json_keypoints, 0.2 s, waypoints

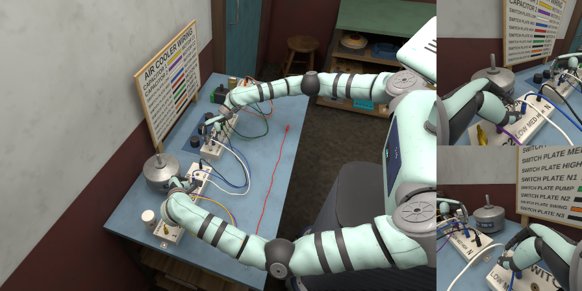R 680 -56 838, -20 69 -69, 96 28 0, 9, tips 13 25 104, 13 55 105, 5 37 62. L 679 145 839, -20 -69 -69, -96 28 0, 9, tips 13 -24 104, 13 -55 106, 5 -36 61. Base. Camera 387 583 1581, 26 -63 -74, -93 -36 -2
{"right": {"points": [703.7, -139.0, 921.3, 666.0, -59.7, 838.2, 693.4, -51.9, 838.2], "thumb": [13.0, 24.7, 104.2], "index": [13.0, 54.5, 105.5], "middle": [5.1, 37.1, 61.8]}, "left": {"points": [703.0, 227.6, 922.0, 665.1, 148.6, 838.8, 692.9, 140.5, 838.8], "thumb": [13.1, -24.0, 104.5], "index": [13.0, -54.8, 105.7], "middle": [5.2, -36.2, 60.7]}, "base": [0.0, 0.0, 0.000]}

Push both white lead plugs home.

{"right": {"points": [704.3, -138.1, 922.3, 668.7, -58.2, 839.3, 691.8, -51.6, 839.2], "thumb": [13.0, 28.7, 104.2], "index": [13.0, 49.5, 105.5], "middle": [5.1, 37.1, 62.0]}, "left": {"points": [702.8, 227.8, 921.7, 667.6, 147.9, 838.6, 689.9, 141.5, 838.6], "thumb": [12.1, -29.0, 104.5], "index": [13.0, -48.8, 105.7], "middle": [5.7, -36.1, 62.7]}, "base": [0.0, 0.1, 0.000]}
